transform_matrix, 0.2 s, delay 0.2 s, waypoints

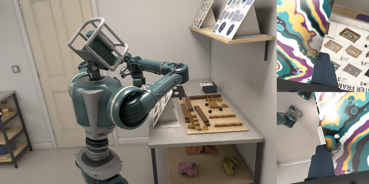R 323 79 316, 0 0 -100, 66 75 0, 0. L 491 274 315, 27 -22 -94, 65 76 1, 0. Base. Camera -408 -903 770, 56 76 -33, 78 -62 -11
right matrix: -0.752 0.659 -0.001 0.323 0.659 0.752 0.003 0.079 0.002 0.001 -1.000 0.316; gripper: 0.000
left matrix: -0.708 0.654 0.266 0.491 0.615 0.756 -0.222 0.274 -0.347 0.006 -0.938 0.315; gripper: 0.000
base: 0.000 0.000 0.000

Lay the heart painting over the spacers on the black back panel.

right matrix: -0.751 0.660 0.000 0.324 0.660 0.751 0.003 0.080 0.002 0.002 -1.000 0.316; gripper: 0.001
left matrix: -0.713 0.650 0.264 0.490 0.613 0.760 -0.216 0.274 -0.341 0.007 -0.940 0.316
base: -0.003 0.013 0.001
